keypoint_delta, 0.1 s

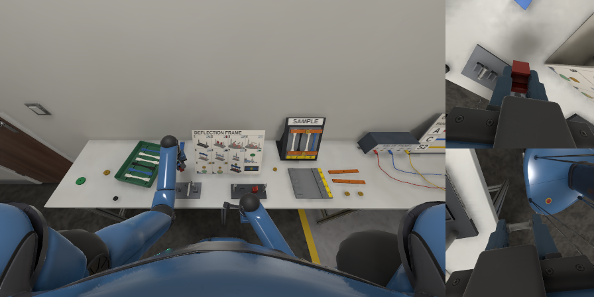R 101 810 170, 0 100 0, 0 0 -100, 38. L -247 773 431, 0 100 0, 89 0 45, 26. Base. Head 0 54. Camera 897, 0 81 59, 100 0 0

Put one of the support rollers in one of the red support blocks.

R499500500500500462500500539 L499500500477501489523501512 B490466499
